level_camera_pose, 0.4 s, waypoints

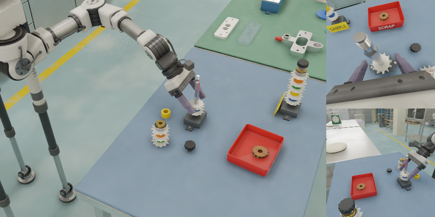R 108 854 996, 58 75 -31, -46 -2 -89, 78. Camera 936, 0 66 75, 100 0 0
R527713499558575469454498411078

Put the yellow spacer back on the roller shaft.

R525712500558575469454498411078
